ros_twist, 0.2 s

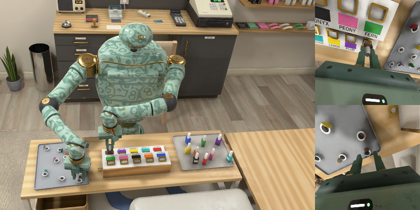R 580 -268 44, 1 0 -100, 20 98 0, 34. L 435 -119 89, 0 0 -100, 4 -100 0, 14. Base. Camera 1553 -163 1268, -76 18 -62, 15 98 9

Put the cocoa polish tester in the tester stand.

right_twist: {linear: {x: 0.001, y: 0.003, z: -0.055}, angular: {x: 0.00, y: 0.00, z: 0.00}}
right_gripper: {position: 0.034}
left_twist: {linear: {x: 0.004, y: 0.000, z: -0.036}, angular: {x: 0.00, y: 0.00, z: 0.00}}
left_gripper: {position: 0.000}
cmd_vel: {linear: {x: 0.000, y: 0.000}, angular: {z: 0.00}}
